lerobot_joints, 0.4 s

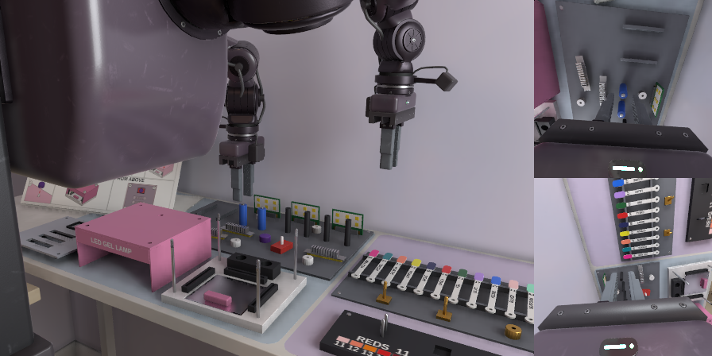R joints 111 26 -119 83 -73 20 55, 555 -158 188, 0 0 -100, -100 0 0, 18. L joints 101 25 -124 84 -61 12 62, 537 157 76, 0 0 -100, 100 6 0, 32. Torso joints 734. Base. Camera -236 -415 375, 81 53 -27, 55 -83 1
{"right_j1.pos": 110.7, "right_j2.pos": 26.0, "right_j3.pos": -118.5, "right_j4.pos": 83.0, "right_j5.pos": -73.2, "right_j6.pos": 20.5, "right_j7.pos": 55.2, "right_grip.pos": 17, "left_j1.pos": 100.5, "left_j2.pos": 25.1, "left_j3.pos": -124.3, "left_j4.pos": 83.8, "left_j5.pos": -61.0, "left_j6.pos": 12.1, "left_j7.pos": 62.5, "left_grip.pos": 29, "t1.pos": 734.2, "forward.pos": 0.0, "left.pos": 0.0, "turn_left.pos": 0.0}

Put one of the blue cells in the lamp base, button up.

{"right_j1.pos": 110.8, "right_j2.pos": 26.0, "right_j3.pos": -118.5, "right_j4.pos": 83.1, "right_j5.pos": -73.3, "right_j6.pos": 20.5, "right_j7.pos": 55.2, "right_grip.pos": 17, "left_j1.pos": 97.6, "left_j2.pos": 23.5, "left_j3.pos": -126.4, "left_j4.pos": 81.3, "left_j5.pos": -57.6, "left_j6.pos": 11.2, "left_j7.pos": 62.4, "left_grip.pos": 29, "t1.pos": 733.2, "forward.pos": -0.1, "left.pos": -0.1, "turn_left.pos": 0.0}
